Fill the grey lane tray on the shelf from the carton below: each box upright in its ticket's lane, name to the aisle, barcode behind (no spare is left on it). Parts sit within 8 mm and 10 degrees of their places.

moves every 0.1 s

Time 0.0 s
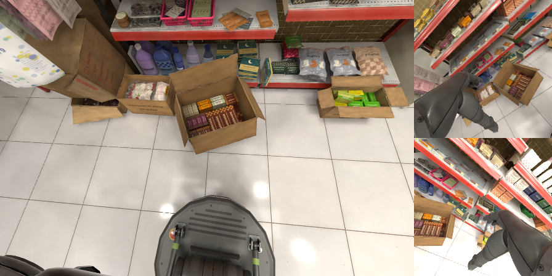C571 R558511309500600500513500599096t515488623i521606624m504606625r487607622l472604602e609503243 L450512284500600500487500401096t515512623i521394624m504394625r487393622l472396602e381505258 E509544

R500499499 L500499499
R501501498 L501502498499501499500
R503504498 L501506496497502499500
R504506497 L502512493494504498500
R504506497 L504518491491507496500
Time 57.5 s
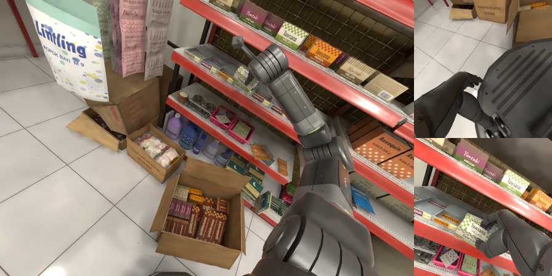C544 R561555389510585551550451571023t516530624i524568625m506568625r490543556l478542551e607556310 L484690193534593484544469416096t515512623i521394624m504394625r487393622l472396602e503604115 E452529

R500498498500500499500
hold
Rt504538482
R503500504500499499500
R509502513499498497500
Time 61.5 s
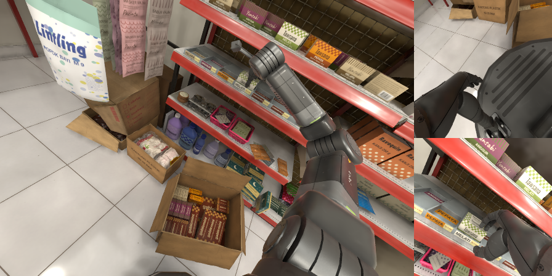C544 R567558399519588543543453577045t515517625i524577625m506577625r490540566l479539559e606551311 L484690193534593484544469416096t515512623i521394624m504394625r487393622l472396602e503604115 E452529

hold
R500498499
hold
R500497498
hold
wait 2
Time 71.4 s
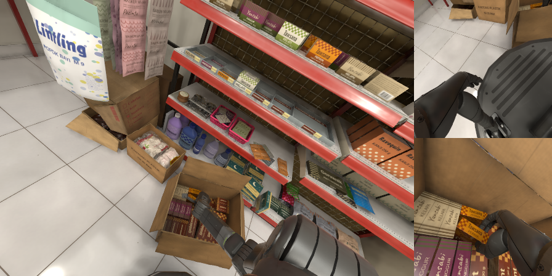C544 R564729330499600502547499588026t516528623i524569625m506569624r490540564l479539558e580629255 L484690193534593484544469416096t515512623i521394624m504394625r487393622l472396602e503603115 E452529

Rt499492501i500503500r500500502l500500502
Rt499491501i500504500l500500502
R500500500t499497501i500499500m500499501
Rt500505499i500496499m500497499
Rt501514497i499492499m500494498r500501498l500500498
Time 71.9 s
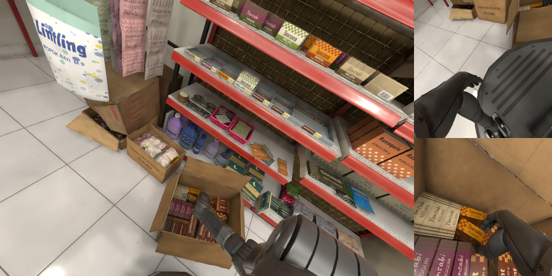C544 R564729331499600502547499588034t515522625i524571625m506571626r490540566l479539560e580629255 L484690193534593484544469416096t515512623i521394624m504394625r487393622l472396602e503604115 E452529

Rt502522494i499489497m500491496r500500497l501500497
Rt500498500i500501500m500501500r500500501l500500501
Rt501511498i500494499m500494499r500500501l500500501
R500499501t503525492i498487497m500487496r500501498l500501499
Rt505537484i498480494m499481493r500500497
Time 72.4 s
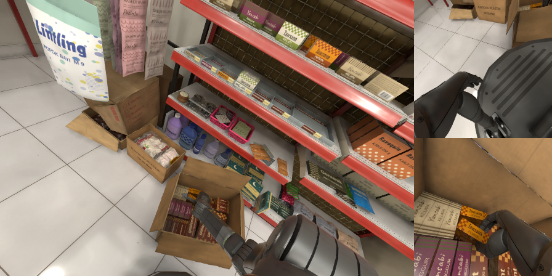C544 R564729331499600502547499588025t515528624i524568625m506568625r490540565l479539559e580629255 L484690193534593484544469416096t515512623i521394624m504394625r487393622l472396602e503604115 E452529

Rt504534485i498483494m499484493r500500497
Rt504536484i498481494m499482493r500500497l501501498
Rt505538482i497479493m499481492l501501498
Rm499480492r500500497l500500498
Rr500500497l500500498
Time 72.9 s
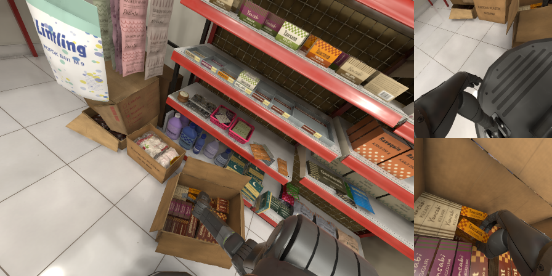C544 R564729331499600502547499588023t515529624i523567625m505567625r491541560l479541555e580629255 L484690193534593484544469416096t515512623i521394624m504394625r487393622l472396602e503603115 E452529

R501499500
R503496500500499500500t505539481r499501498l500501498
R505492501500497500500
R504482501
R502473501r500501499l500500498
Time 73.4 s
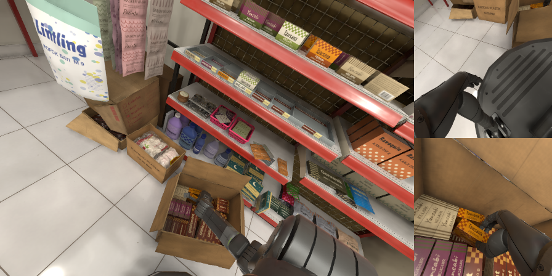C544 R566724331499600502544499590023t515529624i523567625m505567625r490541557l478542552e584627254 L484690193534593484544469416096t515512623i521394624m504394625r487393622l472396602e503603115 E452529

R500467500
R500467500
R500473500r500501499e517491496
R500481500
hold
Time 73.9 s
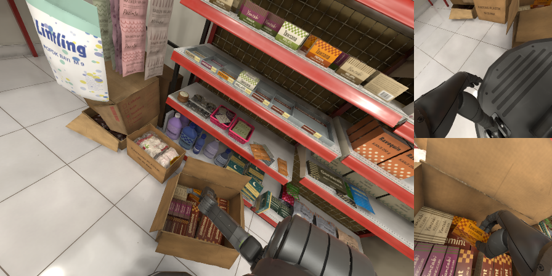C544 R565711331499600502544499590023t515529624i523567625m505567625r490543556l478541551e592623251 L484690193534593484544469416096t515512623i521394624m504394625r487393622l472396602e503604115 E452529

R500496500
Rt504538482
hold
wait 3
R500499501
hold
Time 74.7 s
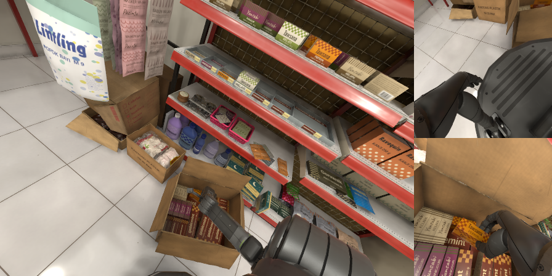C544 R566711331499600502544499590023t515529624i523567625m505567625r490543556l478541551e593623251 L484690193534593484544469416096t515512623i521394624m504394625r487393622l472396602e503604115 E452529

hold
hold
R500493499501500500500
R499485499502500500500
R495472498504500500500
R490460498507500500500
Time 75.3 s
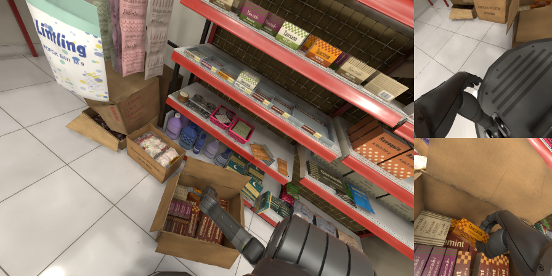C544 R565706331499600505544496590023t515529624i523567625m505567625r490543556l478541551e595622248 L484690193534593484544469416096t515512623i521394624m504394625r487393622l472396602e503604115 E452529

R483448497509501500500e507494481
R479441497512501500500e504496482
R476438500513501500500t503538482e500498484
R475438503514501500500e495502488
R476435508514502499500e491504495
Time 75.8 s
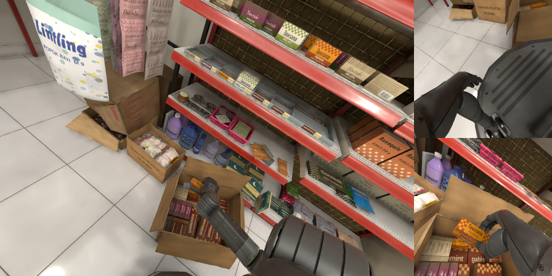C544 R554676332499597525546478586023t514529624i523567625m505567625r490543556l478541551e596620240 L484690193534593484544469415096t515512623i521394624m504394625r487393622l472396602e503604115 E452529

R478437511514502499500e489507502
R481437517513502499500e487509511
R484439521512503498500e485511520
R488439526510503498500e484510529
R490440529509503497500e483509536
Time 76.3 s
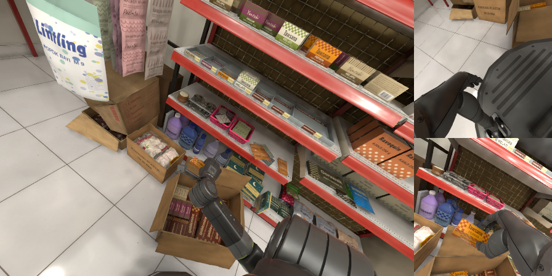C544 R546644342503589545549459577023t514529624i523567625m505567625r490543556l478541551e589625247 L484690193534593484544469416096t515512623i521394624m504394625r487393622l472396602e503604115 E452529

R493440532508503497500e482508543
R494441533507503497500e481505549
R495441534505502497500e480501554
R495441534504502496500e478495557
R495441534504502496500e478490557
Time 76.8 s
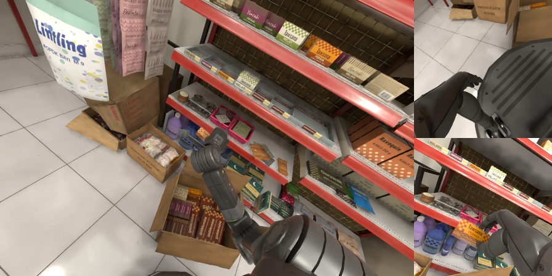C544 R543613359510583554549448570023t514529624i523567625m505567625r490543556l478541551e579626272 L484690193534593484544469415096t515512623i521394624m504394625r487393622l472396602e503603115 E452529

R494441534503501497500e477484558
R494440533503500497500e477479557
R494440533502500497500e477473555
R493439533502500497500e477468552
R494439532502500497500e478464548
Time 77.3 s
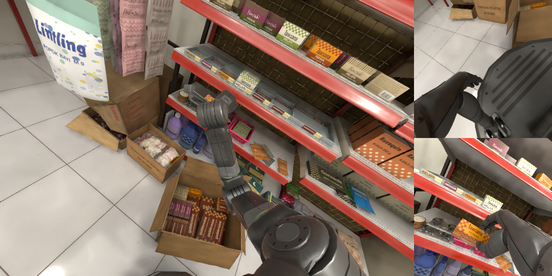C544 R540583377516580557547443567023t513529624i523567625m505567625r490543556l478541551e567614301 L484690193534593484544469416096t515512623i521394624m504394625r487393622l472396602e503603115 E452529

R495441532501500497500e479461544
R496442534501499498500e480459539
R500451532501499499500
R504462528
R505476521500499500500
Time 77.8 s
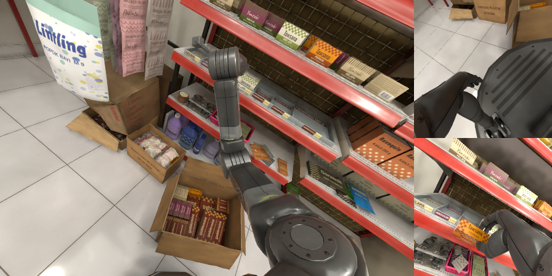C544 R539557394519580557545441567023t513529624i523567625m505567625r490543556l478541551e557595319 L484690193534593484544469416096t515512623i521394624m504394625r487393622l472396602e503604115 E452529

R505486513
R503493506
hold
hold
hold
hold
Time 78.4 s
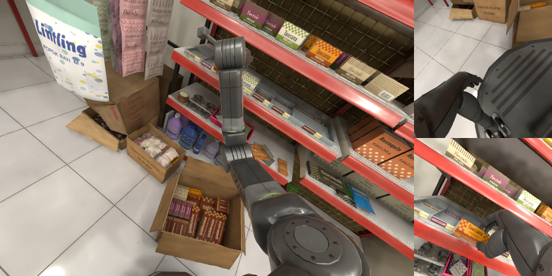C544 R541554398518580557544441568023t513529624i523567625m505567625r490543556l478541551e557592321 L484690193534593484544469416096t515512623i521394624m504394625r487393622l472396602e503603115 E452529

hold
R499498498
hold
R500497498
hold
hold
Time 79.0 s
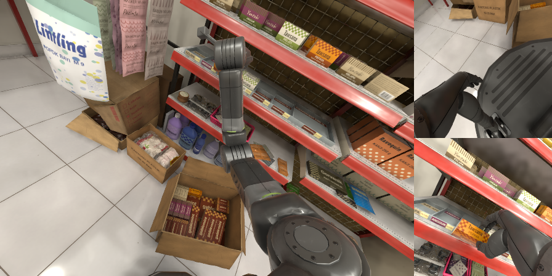C544 R541554398518580557544441568023t513529624i523567625m505567625r490543556l478541551e557592321 L484690193534593484544469416096t515512623i521394624m504394625r487393622l472396602e503603115 E452529

R505499508502501500500
R509500517504501501500
R512501522503501501500t506538482i498479492m501480491
R513500521
R513499521
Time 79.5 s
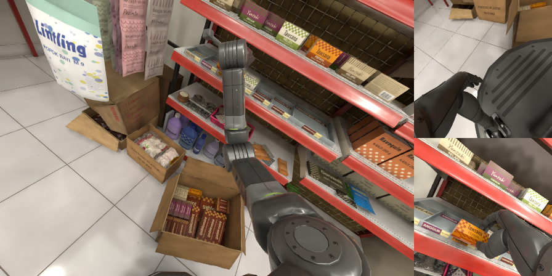C544 R546555407518578559546440565023t514529624i524566625m508567625r490543556l478541551e558591321 L484690193534593484544469416096t515512623i521394624m504394625r487393622l472396602e503603115 E452529

R513499520
R511499518
R510499515500500500500
R509501513495499503500e501489506
R509503512490499506500e498484508
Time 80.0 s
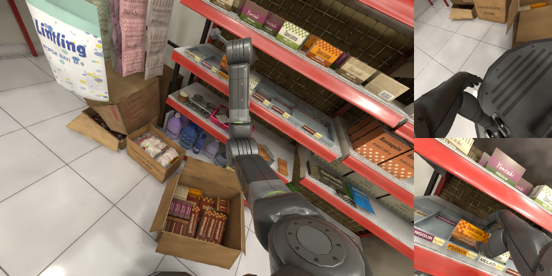C544 R551556416516582556547444569023t514529624i524566625m508567625r490543556l478541551e559587323 L484690193534593484544469416096t515512623i521394624m504394625r487393622l472396602e503603115 E452529

R509502509492499505500
R509500505496500502500
R508501508494500500500t507538482
R506502513491499499500
R501503511492499498500
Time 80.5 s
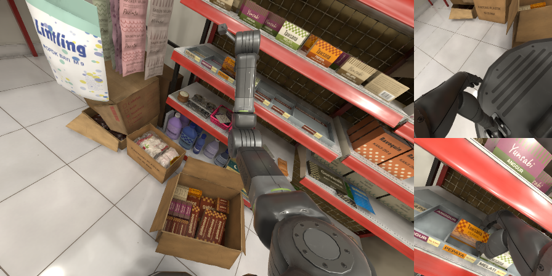C544 R555558422513589543547456576023t515529624i524566625m508567625r490543556l478541551e558580327 L484690193534593484544469416096t515512623i521394624m504394625r487393622l472396602e503603115 E452529

R498503506496500497500
R498502503498500497500
R499502503t505530488i498484495m498485494
R500501502t501511497i499495498m499495498
R499500500500500500500t500499500i500501500m500501500
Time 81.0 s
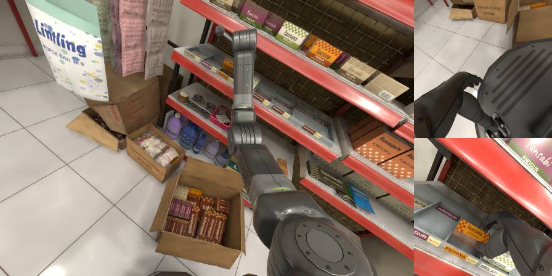C544 R555560424517590541546457578025t514528624i524567625m507568625r490543556l478541551e556578328 L484690193534593484544469416096t515512623i521394624m504394625r487393622l472396602e503603115 E452529

Rt500499500i500501500m501501500
R499499500t500499500i500501500m501501500
R501499501501500499500
R502499501502500499500t501498500i500503500m500504500
R502499501503500499500i500504500
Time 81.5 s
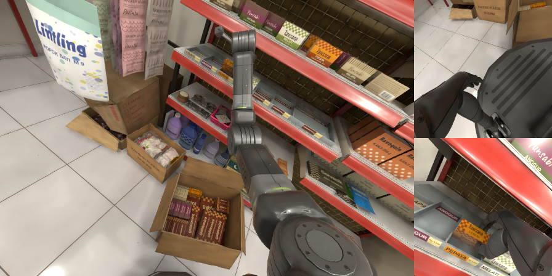C544 R555561424517589542545455577031t514525624i524570625m508571625r490543556l478541551e557578327 L484690193534593484544469416096t515512623i521394624m504394625r487393622l472396602e503603115 E452529

R502499502503500499500t501496500i500504500
R502497502504500498500t500496500i500503500m499501500r500498503l500499501
R501495500504500497500t500495500i500503500m499502500r500498506l501498505
R500494500504500497500m499502500r500499505l500499504
R500494499504500498500i500501500r500500503l501499506
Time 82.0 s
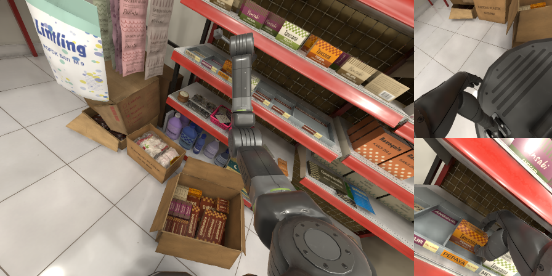C544 R555560426520586547544449574040t515520624i524575625m507574625r490541561l478540554e558579327 L484690193534593484544469416096t515512623i521394624m504394625r487393622l472396602e503603115 E452529

R498495493r500500502
R494496486i500499500m499500500r500500502l501499504
R489497479r500500502l500500502
R486497475r500500502
R488497479r500500502l500500501
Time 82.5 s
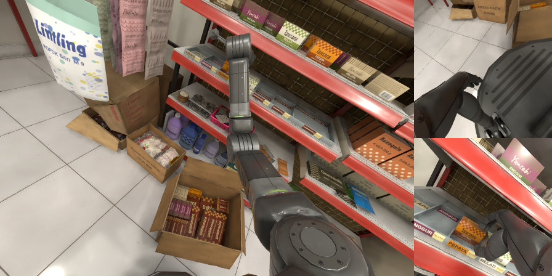C544 R551558417521585549543447573041t515519624i524574625m506575625r490541564l478539559e558584325 L484690193534593484544469416096t515512623i521394624m504394625r487393622l472396602e503603115 E452529

R492498485
hold
R499498497r500499501
hold
hold
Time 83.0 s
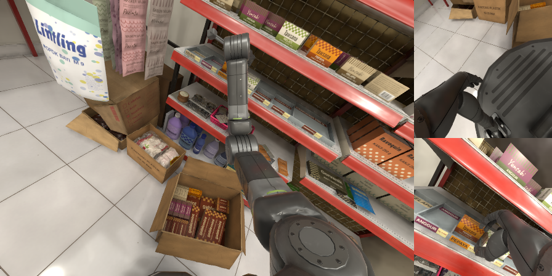C544 R550558415521585548543447573041t515519624i524574625m506575625r490540566l479539560e558585325 L484690193534593484544469416096t515512623i521394624m504394625r487393622l472396602e503603115 E452529

R497499493
R493501486
R489508476501501502500
R488517467501503505500e503523488
R489532460500504508500
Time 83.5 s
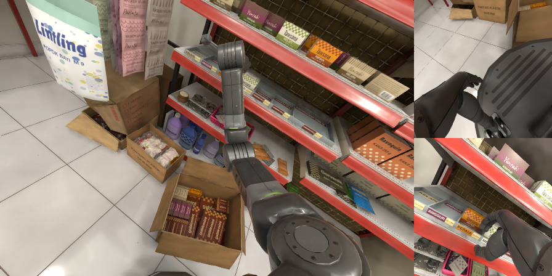C544 R545564404518585549547449571041t515519624i524574625m506575625r490540566l479539560e558591322 L484690193534593484544469416096t515512623i521394624m504394625r487393622l472396602e503603115 E452529

R492543456500505510500
R497551457500507512500
R501554458500508513500
R504556459499508513500
R506556459499508513500e507539453
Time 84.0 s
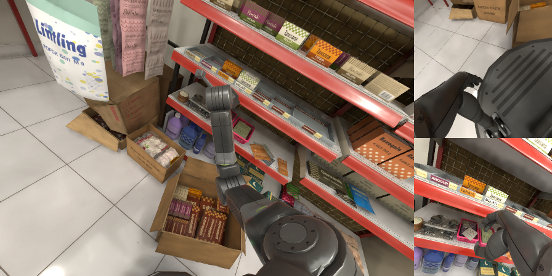C544 R544591383505588548565461565041t515519624i524574625m506575625r490540566l479539560e561613304 L484690193534593484544469416096t515512623i521394624m504394625r487393622l472396602e503603115 E452529

R508555460499508513500e507535449
R510555460498508513500e506532445
R511555460497509513500e504528442
R512555460497509513500e504523440
R513555460496509513500e505518438
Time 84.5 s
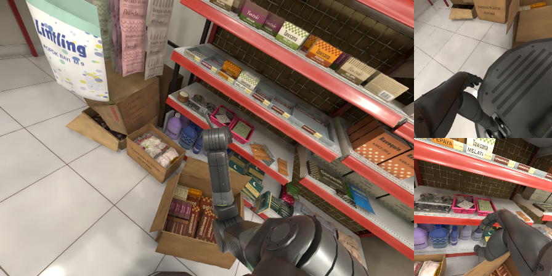C544 R549620363491589545581480555041t515519624i524574625m506575625r490540566l479539560e564629275 L484690193534593484544469416096t515512623i521394624m504394625r487393622l472396602e503603115 E452529

R514554461496509513500e520509444
R516555462495509514500e540499452
R517556465495508514500e546492457
R517557468494508514500e541488461
R518559470493508515500e537485465
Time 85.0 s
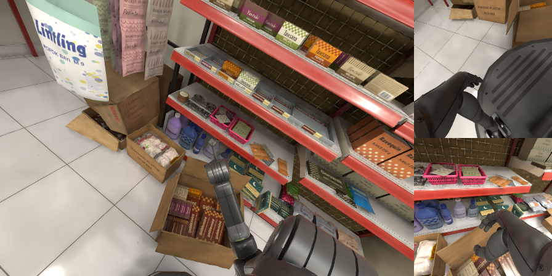C544 R556650344475588539590507543041t515519624i524574625m506575625r490540566l479539560e581629250 L484690193534593484544469416096t515512623i521394624m504394625r487393622l472396602e503604115 E452529

R519561475493508515500e531484472
R519562480493507514500e525486479
R518564485493506514500e513491485
R518564489493505513500e503497491
R516565493494505511500e497502499
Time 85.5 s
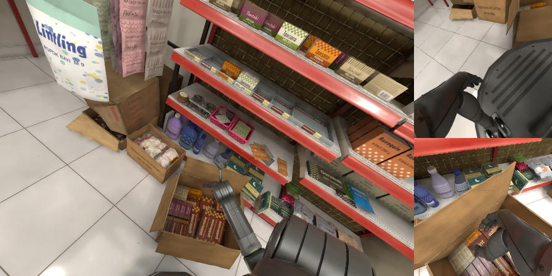C544 R565684336457584532589534530041t515519624i524574625m506575625r490540566l479539560e591624239 L484690193534593484544469416096t515512623i521394624m504394625r487393622l472396602e503604115 E452529

R514564497495504509500
R509557500497502506500
R506547501498501504500
R503533500
R501520500
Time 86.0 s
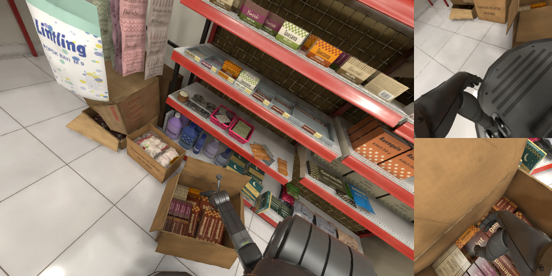C544 R569709335451582530587543525041t515519624i524574625m506575625r490540566l479539560e587626244 L484690193534593484544469415096t515512623i521394624m504394625r487393622l472396602e503603115 E452529

R499509500
R499502500
hold
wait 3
R500499501
hold
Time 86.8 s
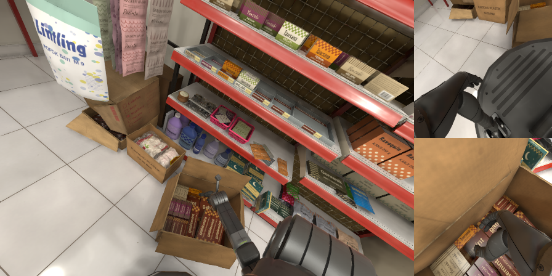C544 R569710336451582530587542525041t515519624i524574625m506575625r490540566l479539560e585627245 L484690193534593484544469416096t515512623i521394624m504394625r487393622l472396602e503603115 E452529

hold
hold
R500503501
R500508503
R500514505500501501500
R500519507
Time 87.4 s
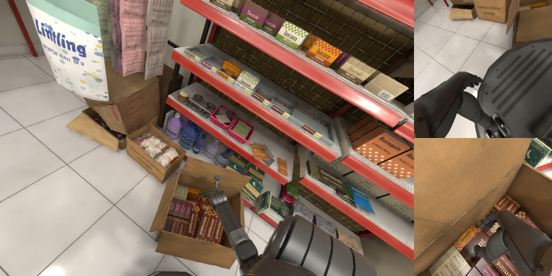C544 R569713337451582530587543525041t515519624i524574625m506575625r490540566l479539560e584627247 L484690193534593484544469415096t515512623i521394624m504394625r487393622l472396602e503603115 E452529

R500522507e493503518
R499520507
R500519504
R500518501499500500500
R500515499
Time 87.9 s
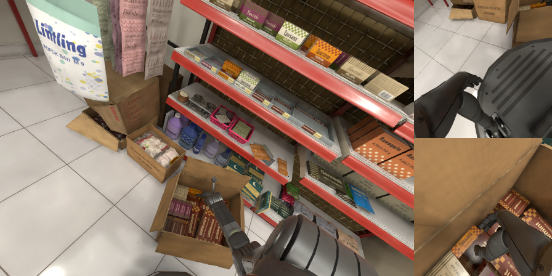C544 R569725339451582530587544524041t515519624i524574625m506575625r490540566l479539560e580629255 L484690193534593484544469416096t515512623i521394624m504394625r487393622l472396602e503603115 E452529

R498511500
R493507500
R488502501
R490499496
R492499490
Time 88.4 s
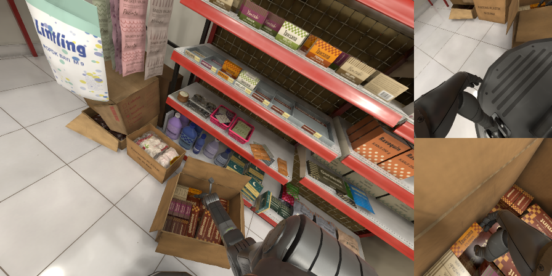C544 R567728339451582530587543524042t515519624i524578625m506575625r490540566l479539560e576630257 L484690193534593484544469416096t515512623i521394624m504394625r487393622l472396602e503603115 E452529

R494499486
R494500485i499493500
R493500486i499492500
R493500487i499491500
R498500488i499490499
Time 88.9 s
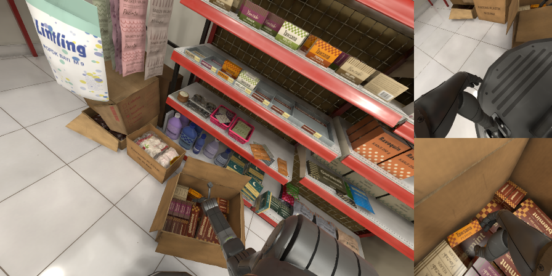C544 R565728333451582530587543524043t515519624i524580626m506575625r490540566l479539560e576631250 L484690193534593484544469416096t515512623i521394624m504394625r487393622l472396602e503603115 E452529

R504498491i499490499
R505492495i499491499e515495495
R502486498i500494499e519493497
R500483500i500501500e516493496
R500484500500499500500i501503500e511496494
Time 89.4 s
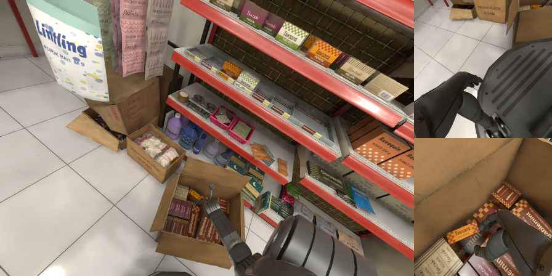C544 R566725330451582530587543524038t515519624i523569625m506575625r490540566l479539560e582628246 L484690193534593484544469416096t515512623i521394624m504394625r487393622l472396602e503604115 E452529

R500485502501497497500i501504500e507497495
R499486503501495493500i501504500
R497488505501492489500
R497490505501489486500
R496491506502488485500e500500504
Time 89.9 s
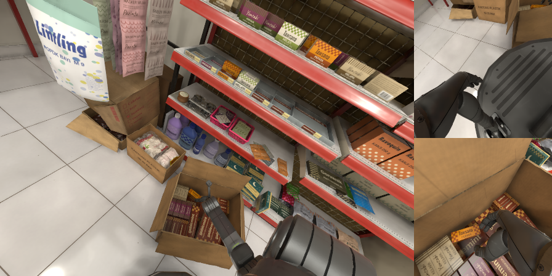C544 R565718331460588526589531534041t515519624i524574625m506575625r490540566l479539560e583628245 L484690193534593484544469416096t515512623i521394624m504394625r487393622l472396602e503604115 E452529

R497493504503488485500e502500504
R497494504504488485500e500500503
R497495503504488486500
R497495503505487486500
R498497502506487487500
